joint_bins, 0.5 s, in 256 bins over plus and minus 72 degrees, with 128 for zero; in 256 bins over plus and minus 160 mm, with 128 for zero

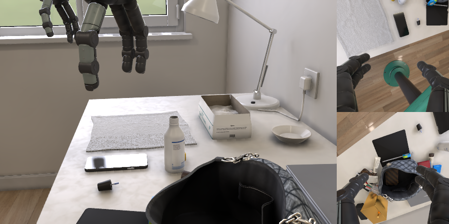R joints 19 11 11 13 -18 31 -74, 553 -570 299, 0 0 -100, 75 66 0, 94, tips 0 -58 146, 12 53 147, -12 53 147. L joints -21 7 4 20 11 23 64, 575 -45 306, 6 -33 -94, -66 -72 22, 94, tips 0 58 146, 12 -53 147, -12 -53 147. Camera 407 -1041 390, 41 86 -30, 90 -44 -2

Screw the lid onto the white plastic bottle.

119 131 123 127 138 127 170 120 128 138 128 128 113 128 128 113 128 110 133 156 129 125 116 76 158 128 124 128 128 132 128 128 132 128
